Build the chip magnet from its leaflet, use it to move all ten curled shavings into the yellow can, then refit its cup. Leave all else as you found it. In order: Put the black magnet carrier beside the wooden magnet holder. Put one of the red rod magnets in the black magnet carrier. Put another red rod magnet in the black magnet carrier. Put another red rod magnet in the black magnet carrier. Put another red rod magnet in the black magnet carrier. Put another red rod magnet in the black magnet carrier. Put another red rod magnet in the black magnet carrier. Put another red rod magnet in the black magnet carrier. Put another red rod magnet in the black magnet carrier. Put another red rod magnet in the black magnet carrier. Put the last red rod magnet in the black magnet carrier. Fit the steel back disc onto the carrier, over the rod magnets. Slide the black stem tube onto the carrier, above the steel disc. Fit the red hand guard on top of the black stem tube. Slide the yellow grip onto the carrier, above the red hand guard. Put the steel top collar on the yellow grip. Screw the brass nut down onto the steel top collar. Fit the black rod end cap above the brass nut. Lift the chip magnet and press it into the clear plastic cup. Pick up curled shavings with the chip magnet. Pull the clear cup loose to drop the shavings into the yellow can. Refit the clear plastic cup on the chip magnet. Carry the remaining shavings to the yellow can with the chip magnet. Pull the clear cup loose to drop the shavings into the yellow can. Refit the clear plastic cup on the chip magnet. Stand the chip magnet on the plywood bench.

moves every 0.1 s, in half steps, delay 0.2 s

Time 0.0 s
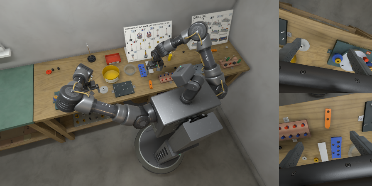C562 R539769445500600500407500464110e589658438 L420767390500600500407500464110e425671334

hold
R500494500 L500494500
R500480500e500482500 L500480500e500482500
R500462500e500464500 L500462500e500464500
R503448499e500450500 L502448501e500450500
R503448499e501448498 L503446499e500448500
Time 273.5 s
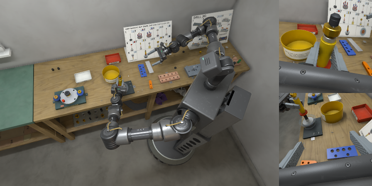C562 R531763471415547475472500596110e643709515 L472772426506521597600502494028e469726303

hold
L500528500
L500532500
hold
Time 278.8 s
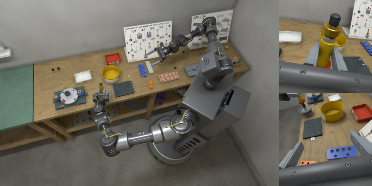C562 R531763471415547475472500596110e643709515 L437772408493521597600502507028e470724293

L505472504502502501500
L511460512
L513458513
L511470510
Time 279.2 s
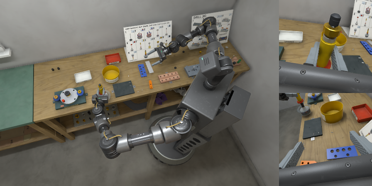C562 R531763471415547475472500596110e643709515 L437771406493521598600502507028e470723291

hold
hold
hold
L523496505502504501500
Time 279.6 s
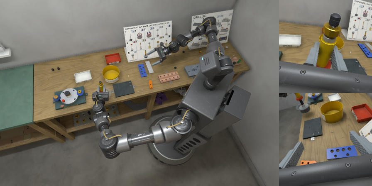C562 R531763471415547475472500596110e643709515 L438766408493521598600502506028e470721291

L549494511502506501500
L580496519500510500500
L595496524500510500500
L607496528500512500500
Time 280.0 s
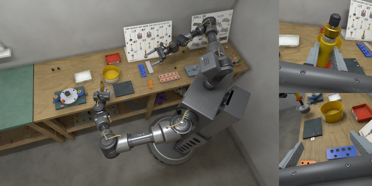C562 R531763471415547475472500596110e643709515 L442766409495520598600502504028e470721291

L608494529503514499500
L607494528502514501500e496500518
L607496528502514501500
L608496529502512501500
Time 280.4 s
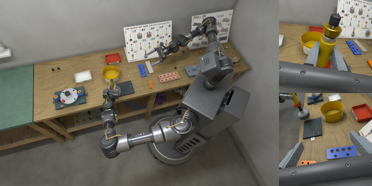C562 R531763471415547475472500596110e643709515 L461766414502521598600502497028e470721291

L608498529501514498500
L609496527501514498500
L607496526500514500500
L607496526502512501500e498514546
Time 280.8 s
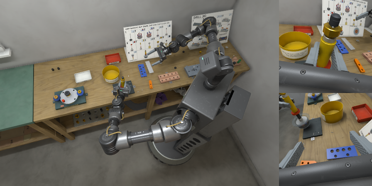C562 R531763471415547475472500596110e643709515 L481766420510521597599503489028e469723296

L605496527502512501500
L599498526501512498500
L584504521501510498500
L553512511
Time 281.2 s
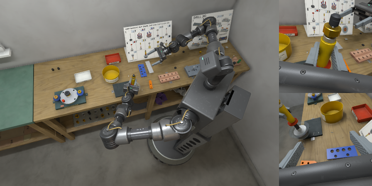C562 R531763471415547475472500596110e643709515 L501766425518520596598503481028e469726304

L527520500
L509524497
L508526496
L511520499
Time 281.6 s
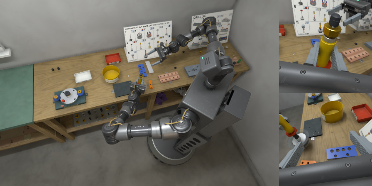C562 R531763471415547475472500596110e643709515 L513768428523520595597502477028e470730310

L514510502
L515498505
L513488506
L503476505
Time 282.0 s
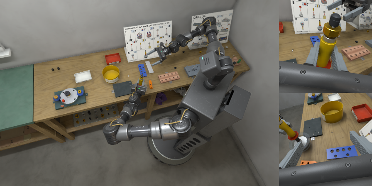C562 R531763471415547475472500596110e643709515 L514773428523521595597502477028e471734311

L489464507
L467466510e489462503
L448474517501498503500
L430486522501496503500
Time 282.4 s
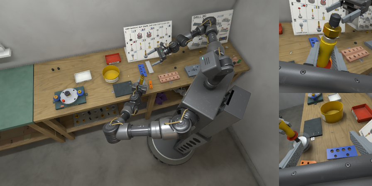C562 R531763471415547475472500596110e643709515 L515770430523521595597502476028e470732312

L419490522
L415494523500494500500
L413494522
L421496523502494501500
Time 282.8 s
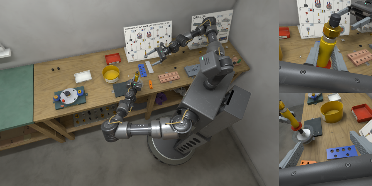C562 R531763471415547475472500596110e643709515 L503767433521521595597502478028e469727313

L431500520e498490512
L457506516e500496515
L482514509500498500500e501504515
L502516507e503514509
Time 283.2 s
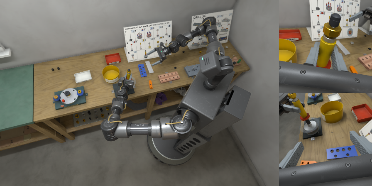C562 R531763471415547475472500596110e643709515 L488767438518520596598502481028e468725314

L510512507
L515502511
L518494516
L520480530
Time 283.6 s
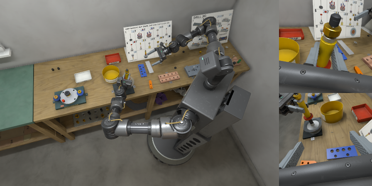C562 R531763471415547475472500596110e643709515 L486770440518521596598502481028e469727317

L521474545
L523476560
L523486566500498500500
L522494570500496500500
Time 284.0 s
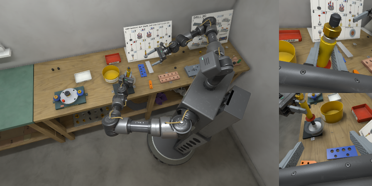C562 R531763471415547475472500596110e643709515 L489768445518521596598502481028e469727322

L521498572500494500500
L518502569
L515506559502496501500
L507512536e515510538
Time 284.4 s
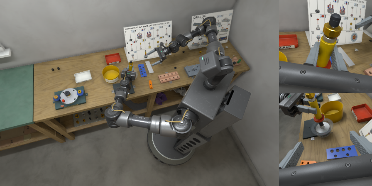C562 R531764471415547475472500596110e643709515 L493767459516521596599502483028e472728334

L502518513
L496520499
L495518496
L490506497
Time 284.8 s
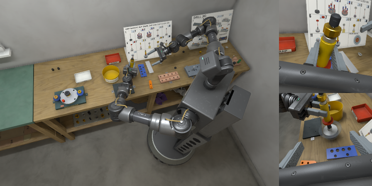C562 R531764472415547475472500596110e643709515 L495770467514521597599503485028e475730343

L490494499
L492472499
L497452497
L499438497
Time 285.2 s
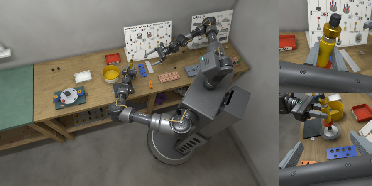C562 R531764471415547475472500596110e643709515 L493772467514521597599503485028e475732343

L501442496
L501460498
hold
hold
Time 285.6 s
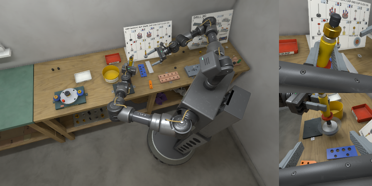C562 R531763471415547475472500596110e643709515 L493763467514521597599503485028e473726341

hold
hold
L498478499
L494460500500498500500
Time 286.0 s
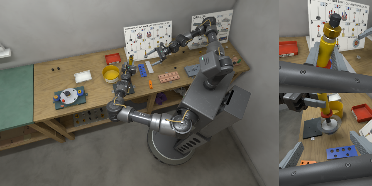C562 R531764471415547475472500596110e643709515 L493761467514521597599503485028e473725341

L488436498502496501500
L482430496502494501500
L464436495502492501500
L445456495502490501500
